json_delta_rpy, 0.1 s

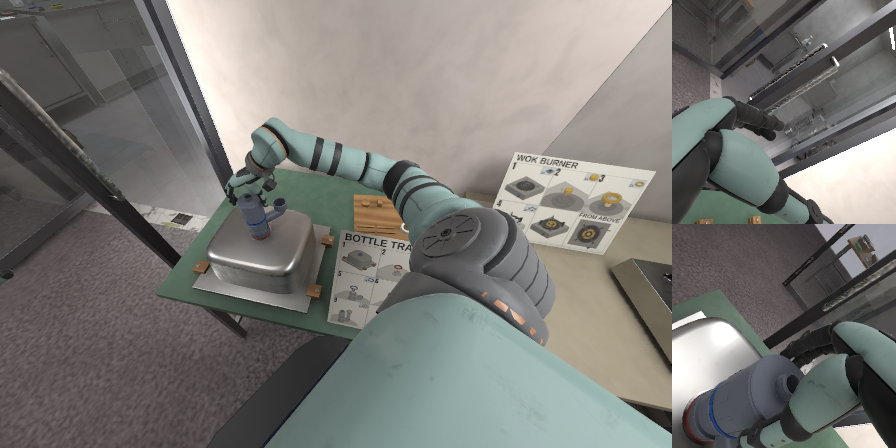R 518 -209 276, 0 -1 -100, 77 64 0, 69, tips 13 -2 105, 18 80 105, 3 80 105. L 480 149 432, 43 -90 10, -88 -39 27, 81, tips 13 10 103, 18 -89 104, 3 -89 105. Base. Head -46 49. Camera 72 -56 709, 42 -47 -78, -72 -70 4

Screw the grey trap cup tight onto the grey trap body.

{"right": {"position": {"x": 0.4, "y": -0.8, "z": -0.7}, "rotation": {"roll": 0.5, "pitch": 0.0, "yaw": 12.1}, "grip": 0.85}, "left": {"position": {"x": -0.1, "y": -0.3, "z": 0.1}}}
